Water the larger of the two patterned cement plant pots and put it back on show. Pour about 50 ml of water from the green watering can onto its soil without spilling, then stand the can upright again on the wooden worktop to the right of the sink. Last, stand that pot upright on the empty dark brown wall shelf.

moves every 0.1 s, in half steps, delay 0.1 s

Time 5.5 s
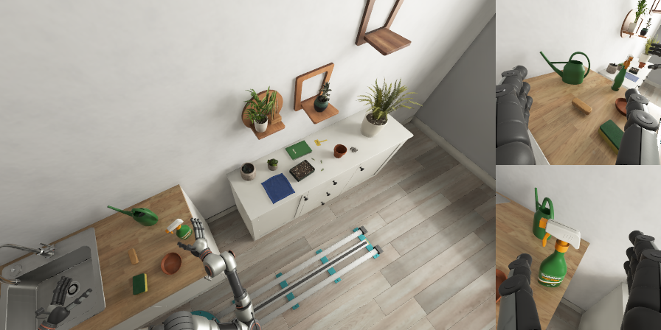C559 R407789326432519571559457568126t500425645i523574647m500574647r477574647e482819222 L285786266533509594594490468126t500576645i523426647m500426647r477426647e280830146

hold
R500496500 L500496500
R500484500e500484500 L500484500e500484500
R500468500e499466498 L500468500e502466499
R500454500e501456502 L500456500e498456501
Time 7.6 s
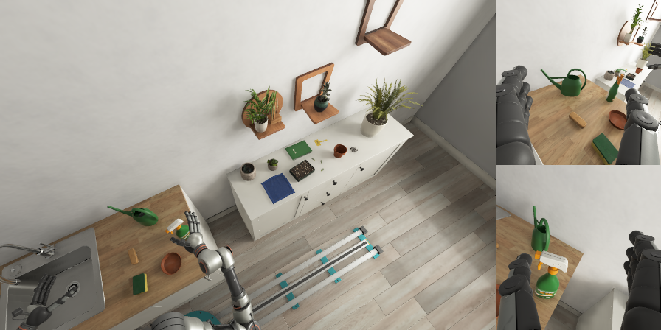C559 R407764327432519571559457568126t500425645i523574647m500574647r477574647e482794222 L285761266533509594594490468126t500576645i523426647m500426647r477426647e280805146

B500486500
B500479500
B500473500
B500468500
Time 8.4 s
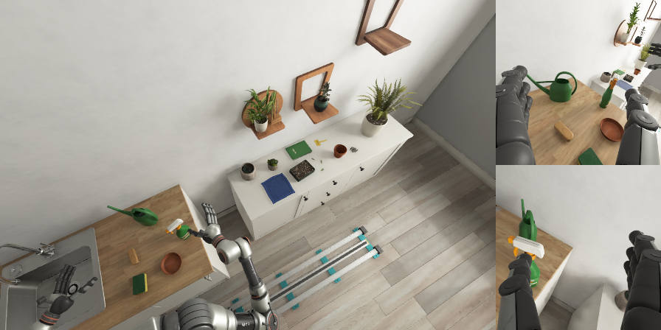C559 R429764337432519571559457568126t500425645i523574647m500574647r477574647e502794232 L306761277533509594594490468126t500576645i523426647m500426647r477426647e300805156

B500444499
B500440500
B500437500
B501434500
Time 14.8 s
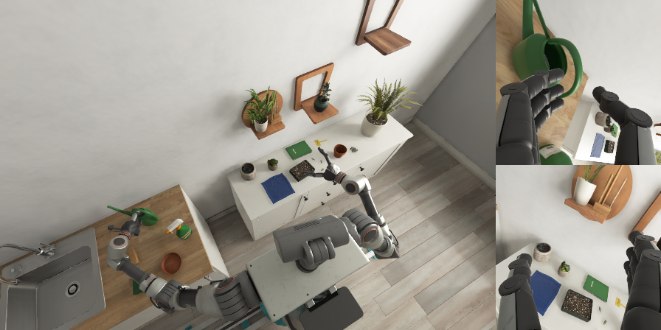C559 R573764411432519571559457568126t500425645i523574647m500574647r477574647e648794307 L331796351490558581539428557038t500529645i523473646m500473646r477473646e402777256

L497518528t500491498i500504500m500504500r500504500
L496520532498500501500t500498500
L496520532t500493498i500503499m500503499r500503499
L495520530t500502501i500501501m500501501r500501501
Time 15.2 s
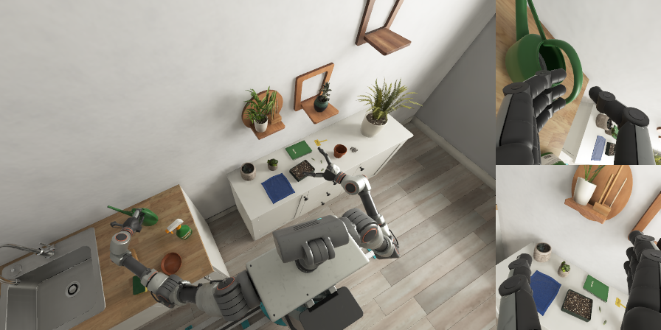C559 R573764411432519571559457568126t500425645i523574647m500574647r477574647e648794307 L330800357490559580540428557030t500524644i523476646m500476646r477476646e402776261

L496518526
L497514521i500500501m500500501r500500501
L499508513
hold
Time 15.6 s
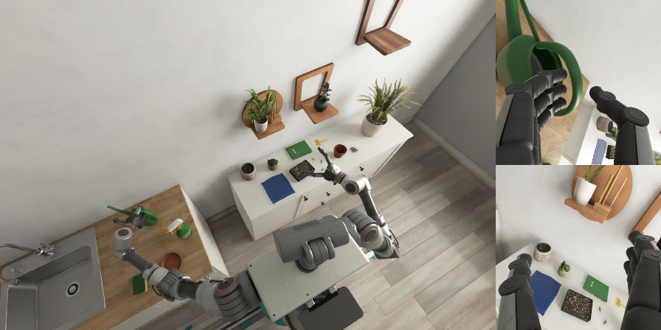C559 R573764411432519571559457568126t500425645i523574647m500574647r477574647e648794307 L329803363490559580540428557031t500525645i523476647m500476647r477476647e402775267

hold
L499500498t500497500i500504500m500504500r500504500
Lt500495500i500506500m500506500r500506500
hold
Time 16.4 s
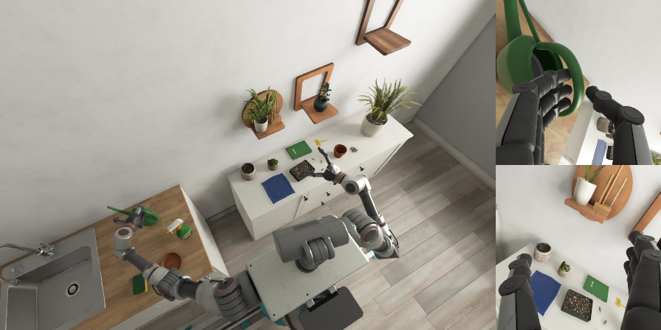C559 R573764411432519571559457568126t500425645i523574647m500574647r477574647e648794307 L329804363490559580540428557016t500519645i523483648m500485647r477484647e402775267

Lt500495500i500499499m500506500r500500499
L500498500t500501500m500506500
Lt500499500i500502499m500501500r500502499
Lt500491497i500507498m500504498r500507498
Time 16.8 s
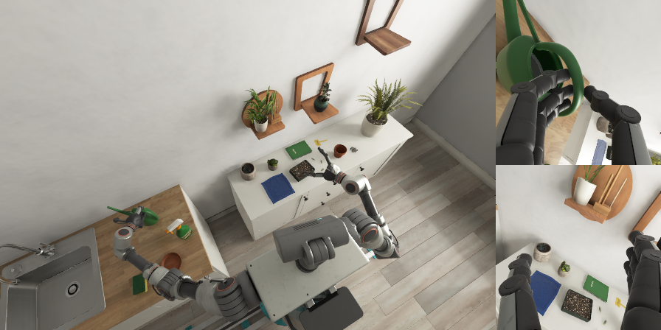C559 R573764411432519571559457568126t500425645i523574647m500574647r477574647e648794307 L329803363490559580540428557009t500517645i523481647m500489648r477483647e402775267

Lt500482492i500511497m500507496r500510497
Lt500477489i500514496m500511495r500512496
Lt500479489r500512496
Li500513495
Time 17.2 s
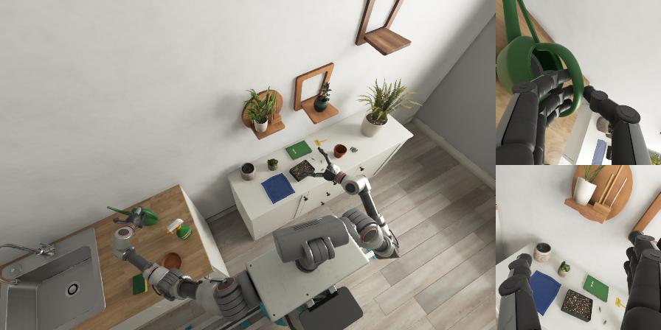C559 R573764411432519571559457568126t500425645i523574647m500574647r477574647e648794307 L329803363490559580540428557006t500514644i523483647m500490646r477485646e402775267

Lm500511495r500513496
Lt500480490
L500498500
L500488500
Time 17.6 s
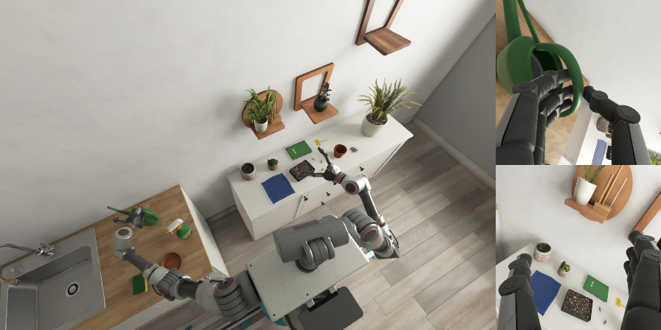C559 R573764411432519571559457568126t500425645i523574647m500574647r477574647e648794307 L329803363490559580540428557005t500514644i523483647m500490646r477485647e402775267

L500478500
L499466498
L501460498
L502462499
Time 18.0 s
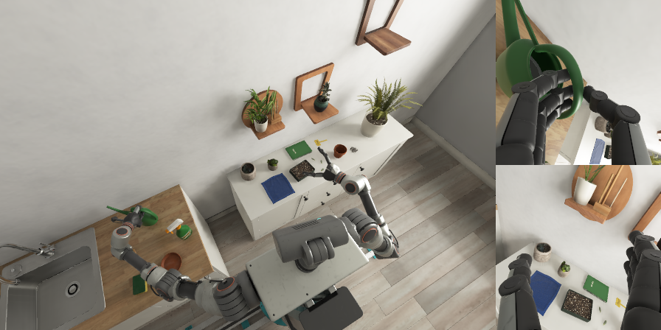C559 R573764411432519571559457568126t500425645i523574647m500574647r477574647e648794307 L329798362490559580539428558005t500514644i523483647m500490646r477486647e401774266

L502470499e497496503
L500482500
hold
hold
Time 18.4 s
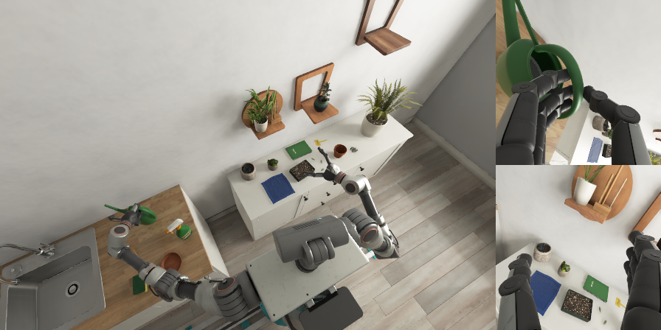C559 R573764411432519571559457568126t500425645i523574647m500574647r477574647e648794307 L329793363490559580539428557005t500514644i523483647m500490646r477486647e400773266

hold
L527496509500502500500
L555496521500506500500
L580498531498508499500
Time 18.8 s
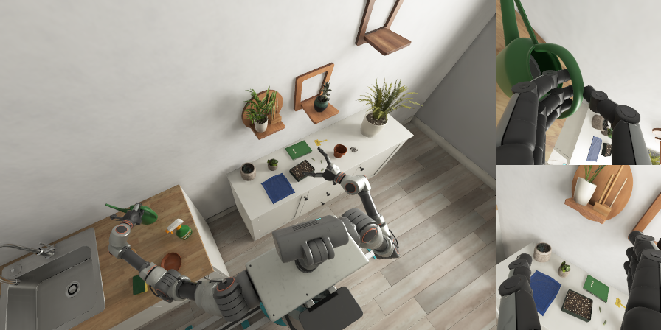C559 R573764411432519571559457568126t500425645i523574647m500574647r477574647e648794307 L335793365492559580540428557005t500514644i523482647m500491646r477486647e402775265

L596498537497510497500
L601498540499510496500e525532502
L601498540499510496500
L602496542499510496500
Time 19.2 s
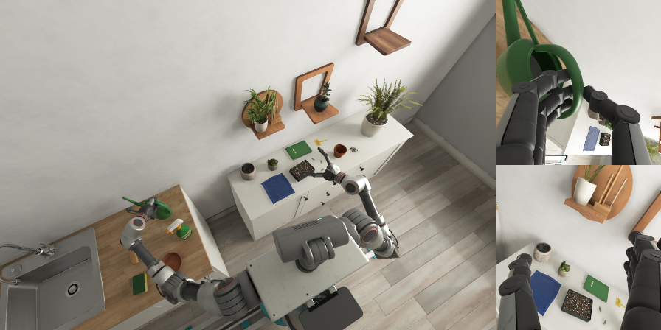C559 R573764411432519571559457568126t500425645i523574647m500574647r477574647e648794307 L354793372498560580542428556005t500514644i523483647m500491646r477486647e406780264

L601498540497510497500
L601498540499512496500e523520519
L599496540499512496500e525520524
L602496542499510496500e523516525
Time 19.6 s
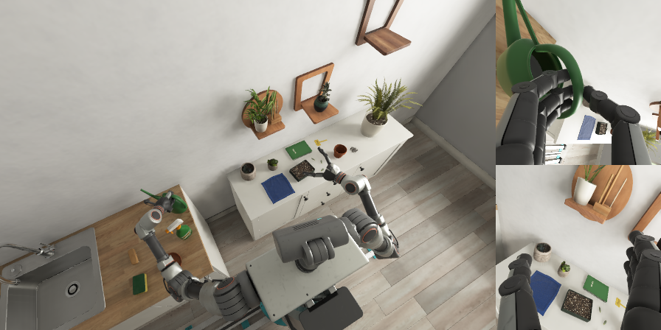C559 R573764411432519571559457568126t500425645i523574647m500574647r477574647e648794307 L376793381506562579544428553005t500514644i523483647m500491646r477486647e410785266

L601498540497510497500e521514525
L601498540497510497500e522514529
L601496540499510496500e525514533
L599496540499510496500e526512535
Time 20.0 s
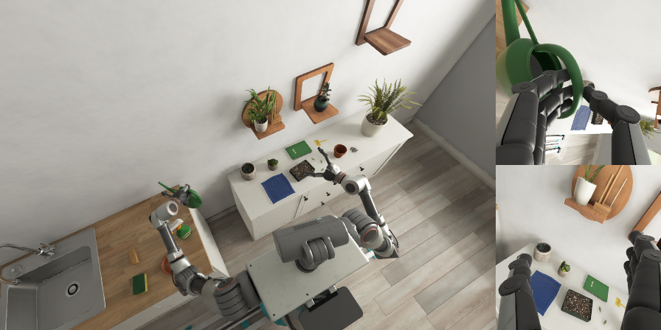C559 R573764411432519571559457568126t500425645i523574647m500574647r477574647e648794307 L399793390513563577546428552005t500514644i523483647m500490646r477486647e416788272

L599498540497510497500e529510538
L601498538497510497500
L601498538499512496500
L598502534499512496500
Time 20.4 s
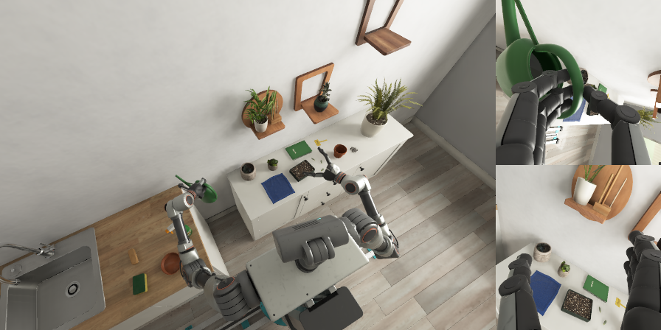C559 R573764411432519571559457568126t500425645i523574647m500574647r477574647e648794307 L422793399520564574547427550005t500514644i523483647m500490646r477486647e422791280

L595508531497510495500e539510537
L592510530497510495500
L592512528499510496500
L589518524499510496500
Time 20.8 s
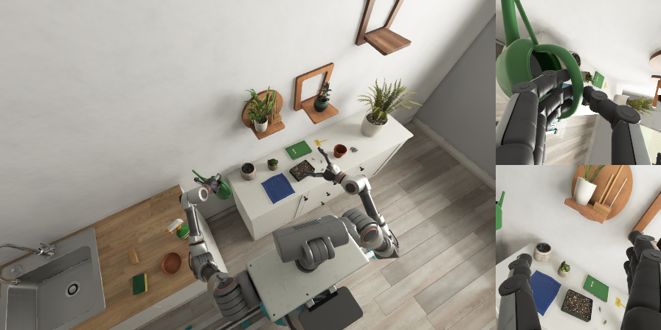C559 R573764411432519571559457568126t500425645i523574647m500574647r477574647e648794307 L445795407529564571549426547005t500514644i523483647m500490646r477486647e432793290

L588522518497512497500e540510525
L585524515497512497500e543512522
L584528513498512494500
L582532512498512494500
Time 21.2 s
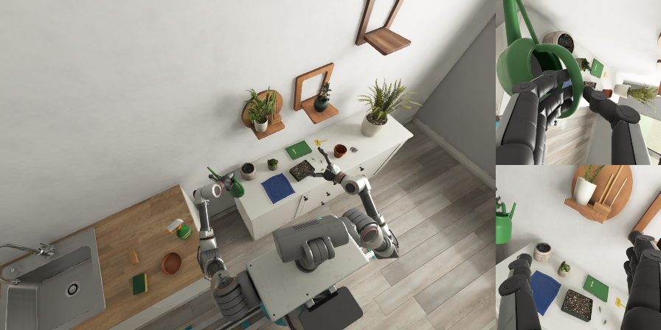C559 R573764411432519571559457568126t500425645i523574647m500574647r477574647e648794307 L462800410536565567550426545005t500514644i523483647m500490646r477486647e438795294

L579532508497510497500
L579534508497510497500
L581534508498512494500e543508514
L581534508497512495500e545508515
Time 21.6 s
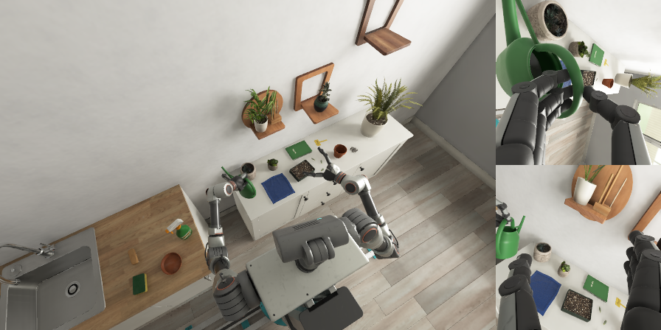C559 R573764411432519571559457568126t500425645i523574647m500574647r477574647e648794307 L480808413544564562551425542005t500514644i523483647m500490646r477486647e446796297

L581534508497512497500t500481491i500514495r500512495e543504516
L579532508499512496500
L581532508498512494500
L581534508497510495500
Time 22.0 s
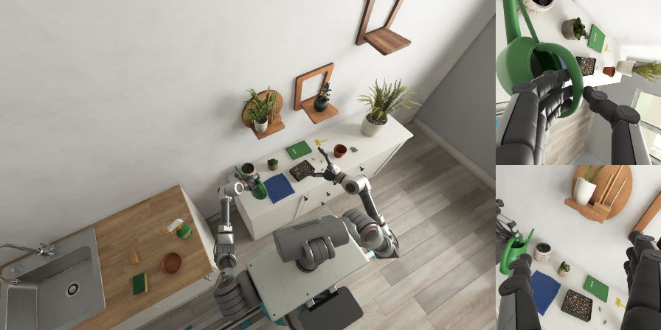C559 R573764411432519571559457568126t500425645i523574647m500574647r477574647e648794307 L498816415552564557552424538005t500514644i523483647m500490646r477486647e456797300

L577534509497510497500
L564528508499510496500
L551520505499508498500e533496514
L527510501
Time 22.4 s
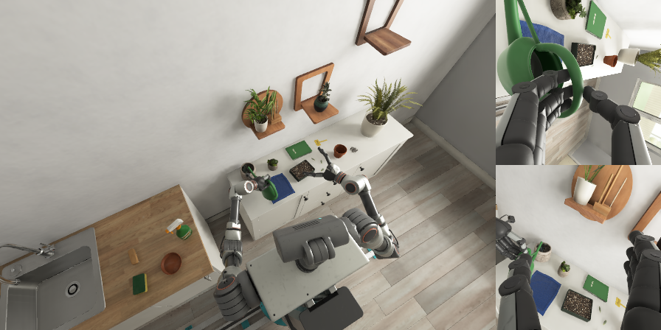C559 R573764412432519571559457568126t500425645i523574647m500574647r477574647e648794307 L516824417559563551553423535005t500514644i523483647m500490646r477486647e466796305

hold
hold
hold
L494492508495500495500
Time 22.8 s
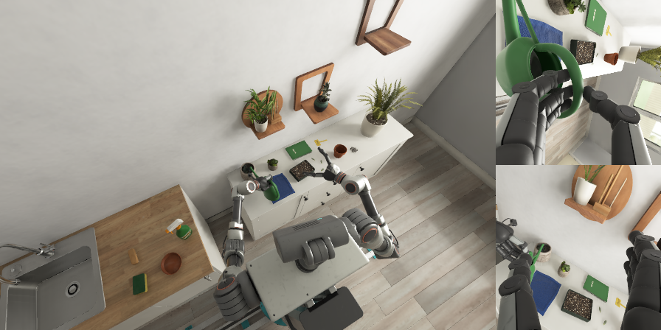C559 R573764411432519571559457568126t500425645i523574647m500574647r477574647e648794307 L516824416559563551553423535005t500514644i523483647m500490646r477486647e467796305

L488482516489498488500
L483474521484498486500
L477472524481498484500
L478470526479500485500
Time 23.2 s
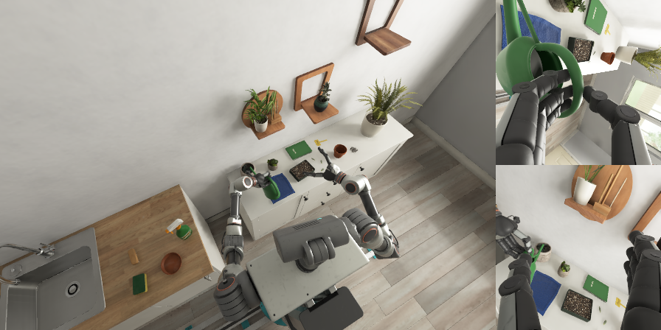C559 R573764411432519571559457568126t500425645i523574647m500574647r477574647e648794307 L513820421565562544544422545005t500514644i523483647m500490646r477486647e465791312

L479470524481500484500
L481472523481498484500m500512495r500513494
L481476522482498486500
L483476521482500486500
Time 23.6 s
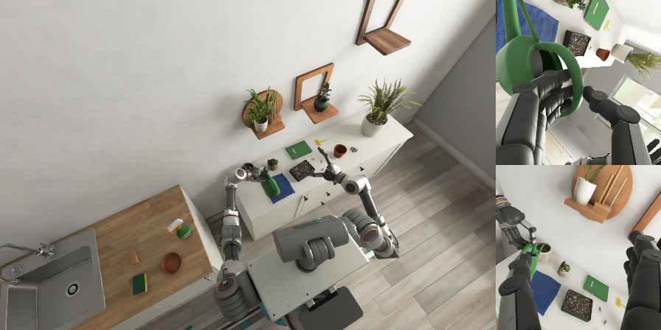C559 R573764411432519571559457568126t500425645i523574647m500574647r477574647e648794307 L509814425571560537536424555005t500514644i523484647m500490646r477485647e464784320

L482476519484500486500
L486478516487500489500
L488484511490500492500
L493490506493500496500t500482492i500511497r500515494
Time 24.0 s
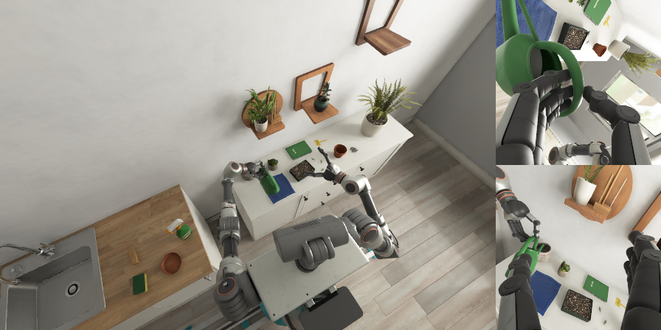C559 R573764411432519571559457568126t500425645i523574647m500574647r477574647e648794307 L506810429576557530529428563005t500514644i523485646m500491646r477485647e463774328

hold
hold
hold
hold
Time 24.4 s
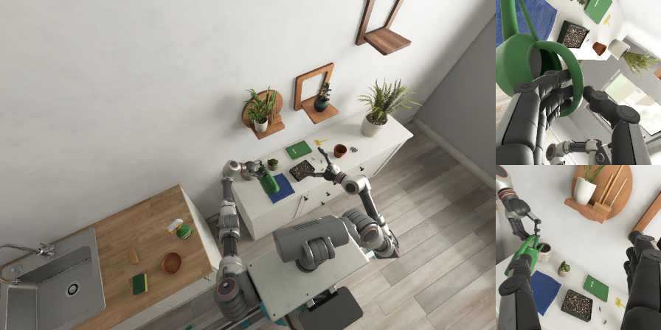C559 R573764411432519571559457568126t500425645i523574647m500574647r477574647e648794307 L506809430577557529528429564005t500514644i523485647m500491646r477485647e462771330

L500498500499500498500
hold
hold
hold
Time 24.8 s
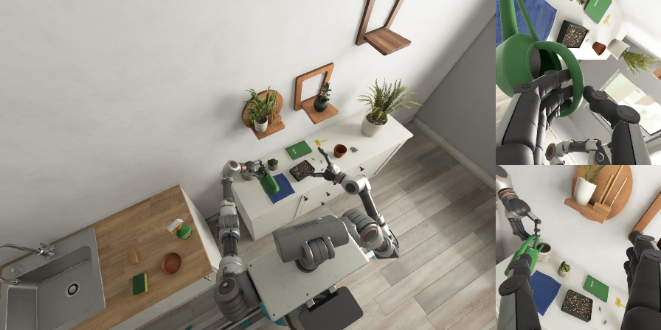C559 R573764411432519571559457568126t500425645i523574647m500574647r477574647e648794307 L506809430577556529528429564005t500514644i523485647m500491646r477485647e462771330

hold
hold
hold
hold
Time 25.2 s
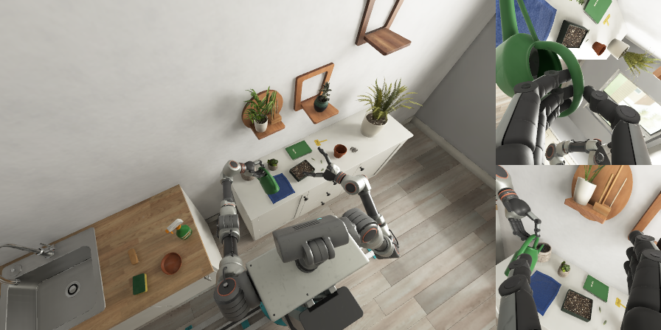C559 R573764411432519571559457568126t500425645i523574647m500574647r477574647e648794307 L506809430577556529528429564005t500514644i523485647m500491646r477485647e462771330

hold
hold
hold
hold
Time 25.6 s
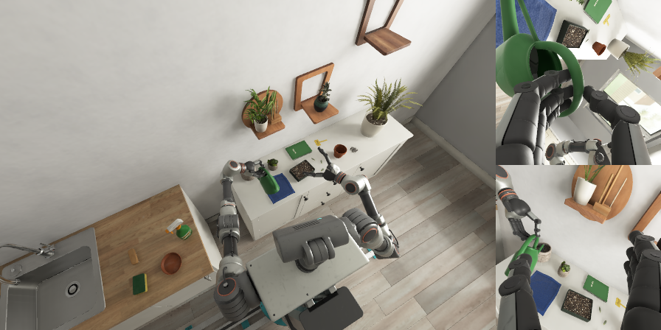C559 R573764411432519571559457568126t500425645i523574647m500574647r477574647e648794307 L506809430577556529528429564005t500514644i523485647m500491646r477485647e462771330

hold
hold
hold
hold
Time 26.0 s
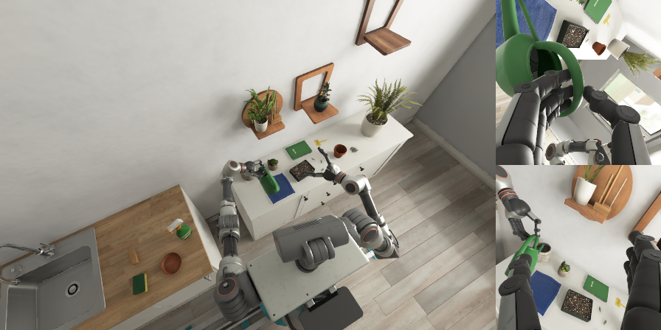C559 R573764411432519571559457568126t500425645i523574647m500574647r477574647e648794307 L506809430577556529528429564005t500514644i523485647m500491646r477485647e462771330

hold
hold
hold
hold
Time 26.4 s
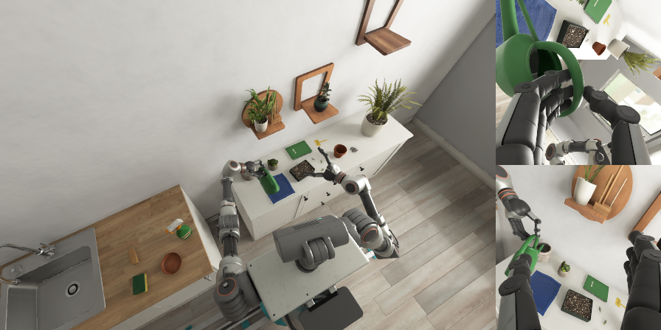C559 R573764411432519571559457568126t500425645i523574647m500574647r477574647e648794307 L506809430577556529528429564005t500514644i523485647m500491646r477485647e462771330

hold
hold
hold
hold
